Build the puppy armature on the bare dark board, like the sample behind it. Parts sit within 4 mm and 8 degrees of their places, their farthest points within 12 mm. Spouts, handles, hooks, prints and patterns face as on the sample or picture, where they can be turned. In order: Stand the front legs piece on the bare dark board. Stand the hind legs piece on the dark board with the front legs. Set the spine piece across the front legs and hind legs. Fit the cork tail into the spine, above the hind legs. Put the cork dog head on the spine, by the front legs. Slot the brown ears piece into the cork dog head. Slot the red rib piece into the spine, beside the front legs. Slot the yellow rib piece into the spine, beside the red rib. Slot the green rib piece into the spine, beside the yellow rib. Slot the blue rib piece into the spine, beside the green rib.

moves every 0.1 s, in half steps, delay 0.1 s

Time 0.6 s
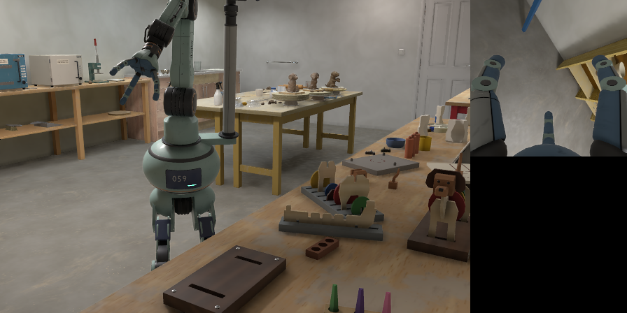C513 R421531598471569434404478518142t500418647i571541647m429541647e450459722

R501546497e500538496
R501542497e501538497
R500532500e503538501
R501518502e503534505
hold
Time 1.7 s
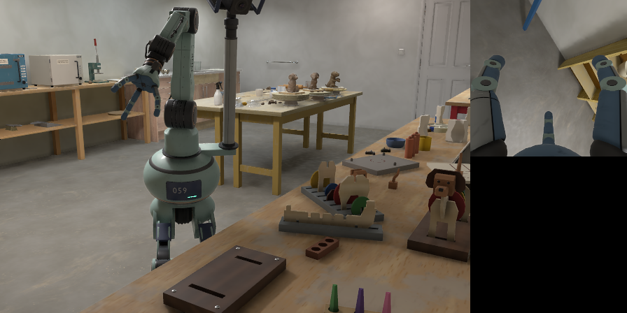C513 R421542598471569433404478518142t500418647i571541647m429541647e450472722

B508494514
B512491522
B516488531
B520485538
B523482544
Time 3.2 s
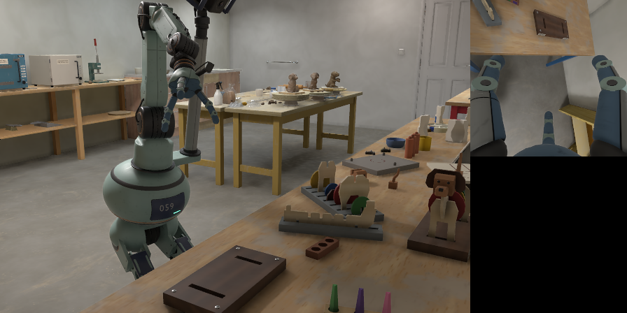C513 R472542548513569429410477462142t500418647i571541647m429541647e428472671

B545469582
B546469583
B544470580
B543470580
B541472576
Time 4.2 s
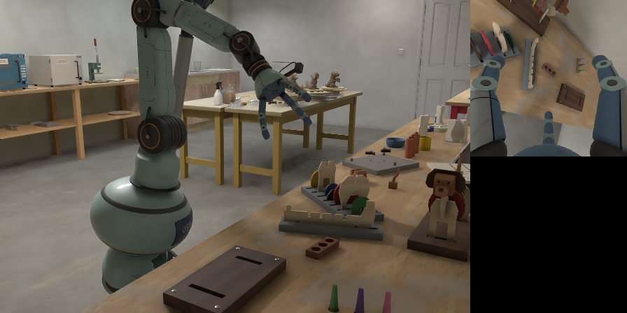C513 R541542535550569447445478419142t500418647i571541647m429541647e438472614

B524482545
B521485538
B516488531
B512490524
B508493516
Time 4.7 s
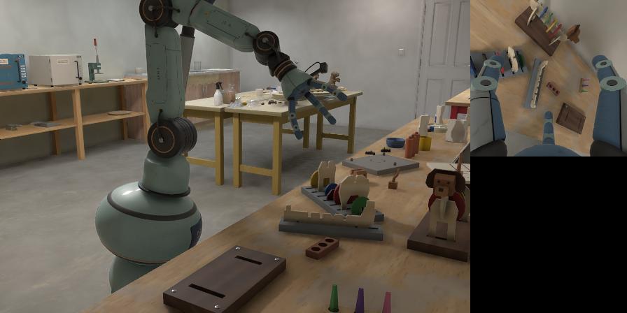C513 R560542539557569455458478412142t500418647i571541647m429541647e446472600

B504497507
hold
hold
hold
hold
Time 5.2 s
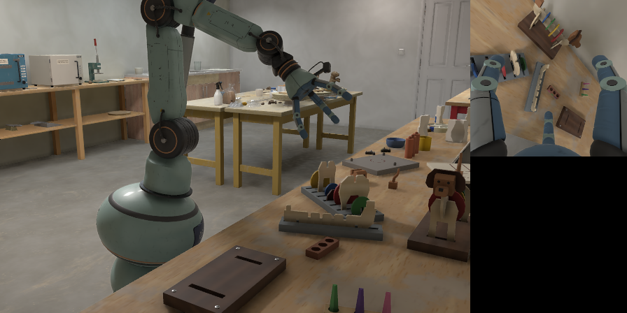C513 R562542539558569456460478411142t500418647i571541647m429541647e448472597

hold
hold
hold
R502502503501498502500t500505500i495497500m505497500
R504506511503496505500t500512500i490494500m510494500
R508510518506492510500t500511500i490494500m510494500
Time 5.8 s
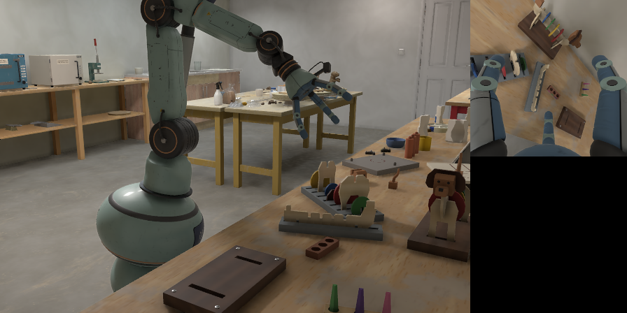C513 R562542540558570457461478411140t500421647i567539647m433539647e448472597

R511514526508488514500t500509499i491495499m509495499
R514520536510484517500t500506500i491495500m509495500
R515522542513480518500t500505500i490495500m510495500
R514522545513478518500t500506500i490494500m510494500
R511524547513476518500t500507500i490494500m510494500
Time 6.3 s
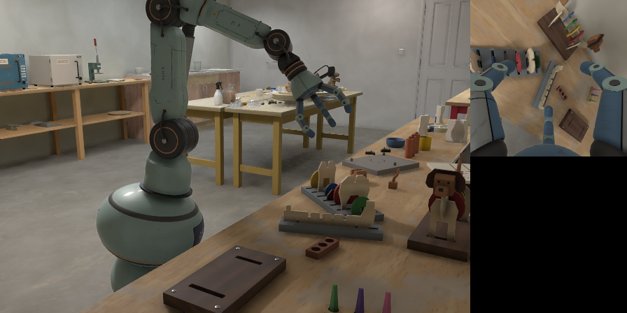C513 R565547550552581472477481404107t500435647i552530647m448530647e454472594

R510524550513474515500t500508500i490494500m510494500
R510526552514474513500t500508500i490494500m510494500
R507528552513474511500t500508500i490494500m510494500
R505528553511474507500t500509500i490494500m510494500
R503528554512472505500t500509500i489494500m511494500
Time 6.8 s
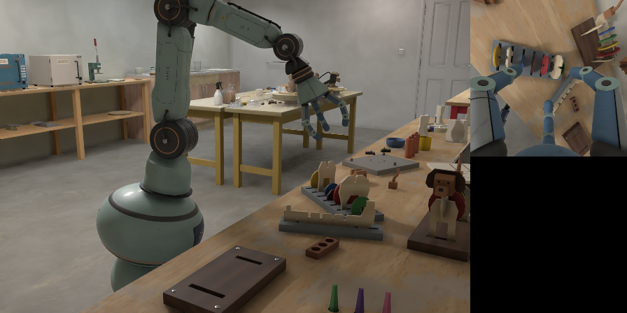C513 R567554563546589491500490401079t500446647i538522647m462522647e459472592

R501528553511472503500t500511500i489494500m511494500
R500528551510474501500t500512500i489494500m511494500
R497524543507478500500t500512500i489494500m511494500
R497518532505484497500t500512500i495497500m505497500
R497510518503492498500t500513500i495497500m505497500
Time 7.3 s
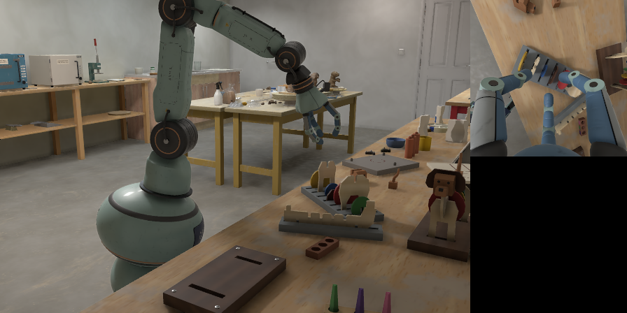C513 R567561577543590509524498403043t500463647i523513647m477513647e461472591

R498504508502496499500t500513500
Rt500503499i493496498m507496498
Rt500510495i484491492m516491492
Rt500503500i501500500m499500500
Ri505503502m495503502
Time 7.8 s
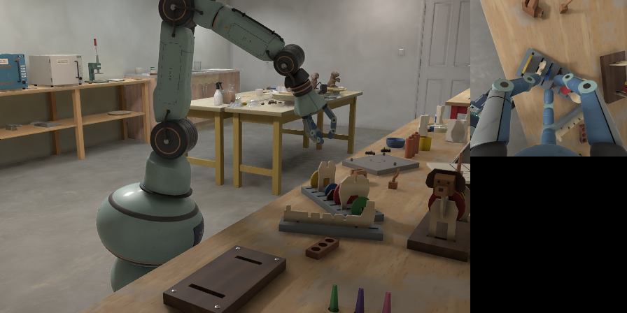C513 R567563580544589512528499404012t500481644i510506643m490506643e461472591

hold
hold
R500502500
R501504502
R505512504
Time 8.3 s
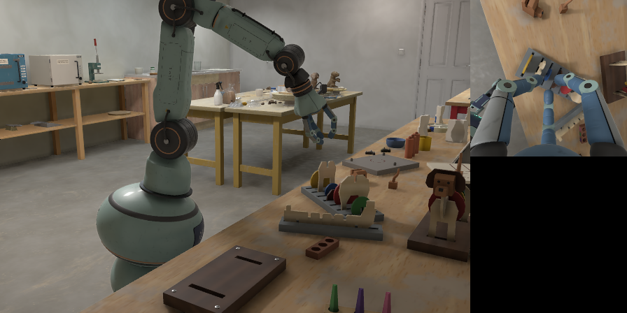C513 R567563580544589512528499404024t500480647i517510647m483510647e461472591

R508522507
R514534508503500501500
R515542510
R515548510
R512550509
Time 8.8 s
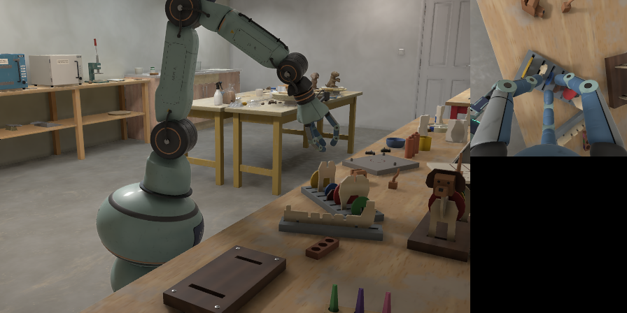C513 R570570581544589513528501404024t500480647i517510647m483510647e467472589

R507552505
R504552502
R501546502
R498540501t500505500i496497500m504497500
R498530501
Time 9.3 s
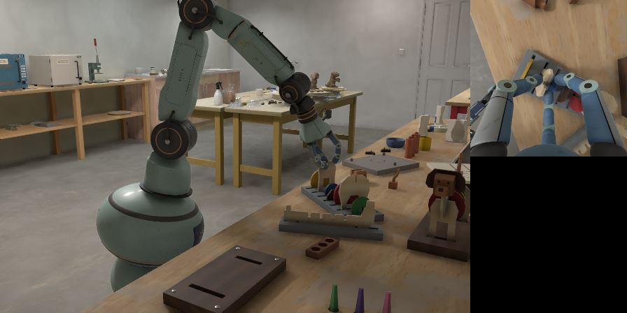C513 R572584583544589513528501404024t500480647i517510647m483510647e476474587

R500522500t500505500i496497500m504497500
R500512500t500505500i495498500m505498500
Rt500505500i495498500m505498500
Rt500503500i495497500m505497500
Rt500499499i495496499m500499499
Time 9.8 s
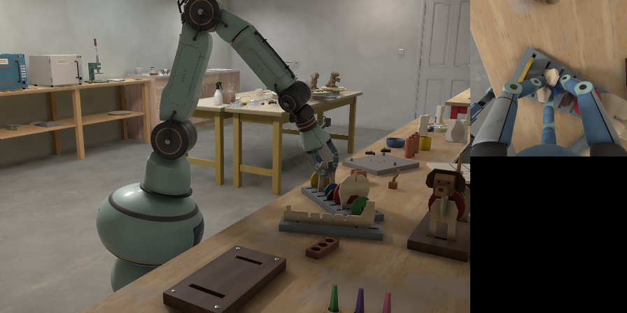C513 R571589583544589513528501404010t500488647i511507647m489507647e480475587

Rt500499499i497497499
R500498500t500513494i488492492m513492492
R500496500t500524487i478487482m525485482
R499488498t500529481i472482474m531481474
R500476496m527481476
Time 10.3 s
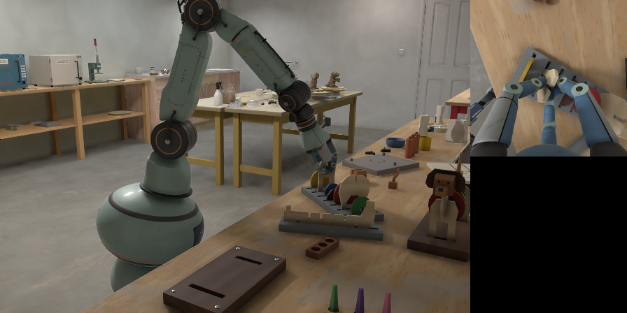C513 R571588583544589513528501404001t500489646i505505645m495505644e479475587

R498460489500502500500t500527482m526481477
R495448480498506501500i472482474m527482475
R491438461495510503500t500526483
R487436445493512504500
R479444429491516505500
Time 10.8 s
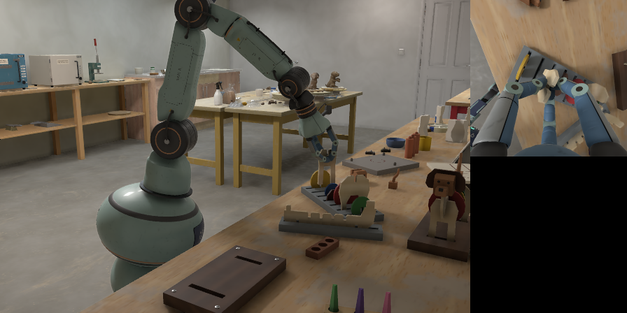C513 R570577578543590510524499403001t500490646i505505645m495505644e471473588

R476454415490518503500
R471466406490520503500
R467476403490522503500
R463484401490522503500
R461490400492520502500
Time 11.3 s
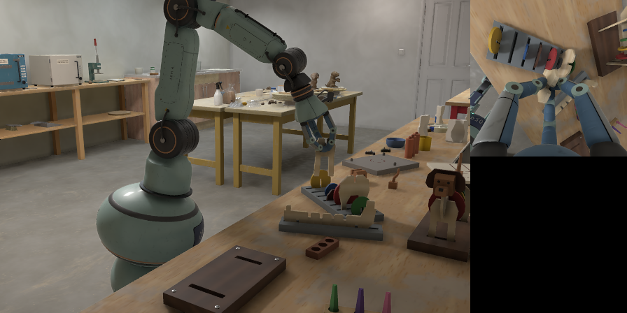C513 R563565554541591496508492401001t500490646i505505645m495505644e465472591

R459494401494520501500
R456496401493522500500
R454498402493520500500
R451500404496520500500
R450508406497520499500
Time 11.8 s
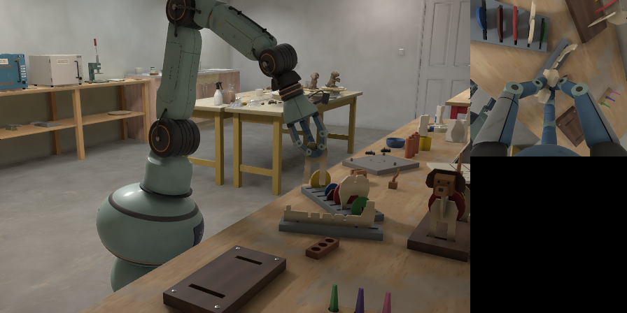C513 R552563527539591484489487401001t500490646i505505645m495505644e468472592

R449516407498518497500
R447524408498518497500
R444528412499518498500
R443528413501518497500
R441528414502518496500
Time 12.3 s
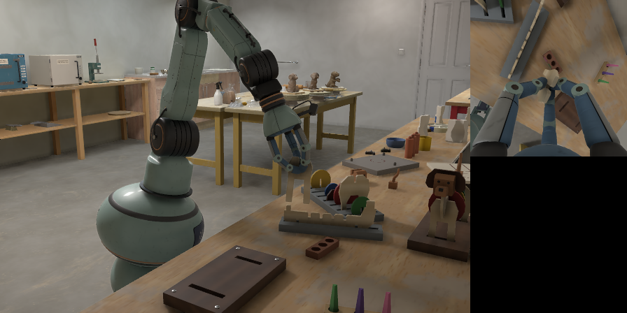C513 R536568499538590477471487405001t500490646i505505645m495505644e476474582

R437530416502518496500
R436530417504518495500
R434528418505516497500
R436528422505516497500
R437526428507516496500
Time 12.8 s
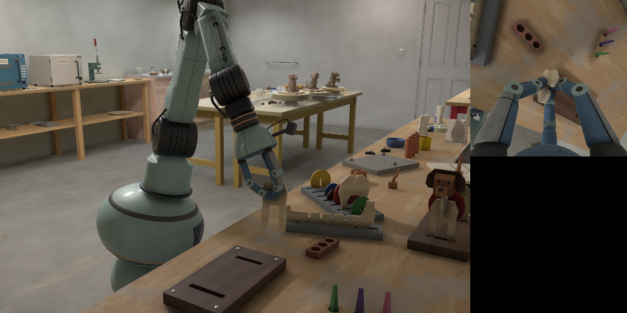C513 R520575478538589475457493410001t500490646i505505645m495505644e478477568

R442522436507514496500
R453518451505510497500
R469514467503508498500
R483506482
R493502492
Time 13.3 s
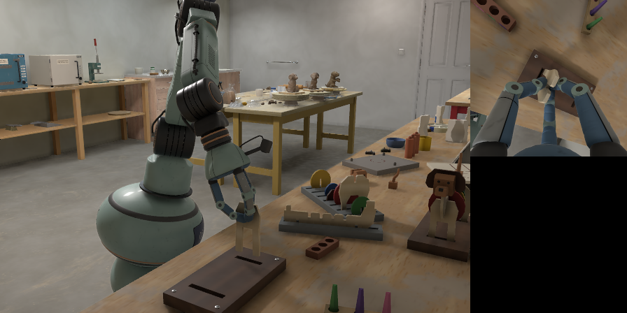C513 R507581462538589476447500415001t500490646i505505645m495505644e477482554

R499500498
hold
hold
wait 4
R501502502
R502502503
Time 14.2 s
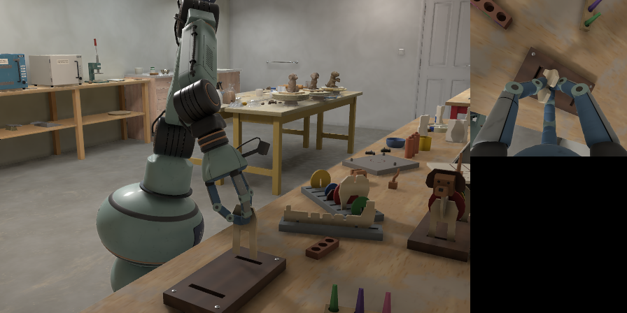C513 R506581461538589476447500415001t500490646i505505645m495505644e477482553

R503502505502500499500
R506504506
R506506506502502499500
R506506506
R503508505
